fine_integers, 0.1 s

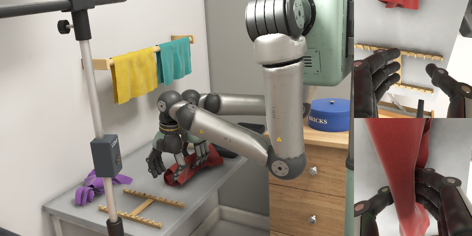R 464 10 802, 0 1 -100, -99 12 0, 15, tips 0 -28 144, 23 5 145, 0 5 145, -23 4 145. L 435 220 862, 17 0 -98, -98 -2 -17, 39, tips 0 29 145, 23 -28 146, 0 -28 146, -23 -28 147. Base. Camera -245 1092 1393, 55 -78 -31, -83 -55 -9
46441,958,80156,-20728,23452,106,1519,0,-2794,14356,2303,455,14481,0,494,14503,-2303,446,14490,43509,21970,86171,-21493,21085,-1835,3935,0,2938,14471,2303,-2779,14633,0,-2768,14611,-2303,-2786,14653,0,0,0

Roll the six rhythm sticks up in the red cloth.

46403,950,80376,-20731,23452,109,19,0,-1694,14056,2303,-245,14281,0,-17,14385,-2303,-254,14290,43520,21985,86166,-21494,21086,-1837,3931,0,2915,14459,2303,-2774,14619,0,-2780,14604,-2303,-2776,14646,-10,5,0
